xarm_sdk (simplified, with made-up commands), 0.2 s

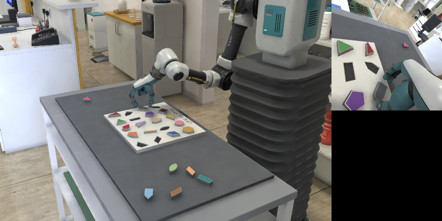R 427 -352 852, 0 0 -100, 58 -82 0, 47, tips 15 15 124, 23 76 125, 7 77 125, -10 43 59, -22 41 53. Base. Camera 1205 755 1426, -58 -71 -41, -77 63 0
arm.set_servo_cartesian([427.5, -351.9, 851.8, -179.9, -0.3, 35.2])
arm.set_gripper_position(414)
arm.move_thumb(14.8, 14.8, 124.5)
arm.move_index(23.4, 76.4, 125.3)
arm.move_middle(6.8, 76.6, 125.5)
arm.move_ring(-9.9, 42.5, 58.6)
arm.move_little(-21.9, 40.9, 53.3)
base.move(0.0, 0.0, 0.0)

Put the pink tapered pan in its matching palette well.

arm.set_servo_cartesian([436.3, -369.9, 864.7, -179.9, 0.0, 36.7])
arm.set_gripper_position(327)
arm.move_thumb(14.8, 21.4, 124.5)
arm.move_index(23.4, 73.3, 125.3)
arm.move_middle(5.8, 73.1, 125.5)
arm.move_ring(-9.9, 40.6, 66.0)
arm.move_little(-21.1, 39.3, 59.7)
base.move(-0.1, -0.1, 0.0)
